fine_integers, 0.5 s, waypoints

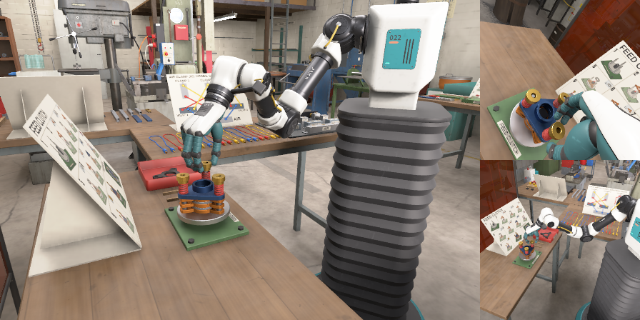R 542 -389 131, 0 0 -100, 97 -26 0, 37, tips 15 21 124, 24 73 125, 6 73 125, -10 40 66, -22 39 58. Base. Camera 1135 -44 373, -87 -38 -33, -40 92 1
54159,-38886,13062,-24895,-19128,38,3675,1483,2082,12444,2371,7251,12541,640,7265,12525,-969,4014,6578,-2159,3943,5831,0,0,0

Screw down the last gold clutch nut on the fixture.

55490,-40923,13062,-24871,-19113,45,3688,1467,2097,12443,2372,7244,12543,641,7280,12515,-974,3977,6621,-2139,3942,5845,-6,11,6
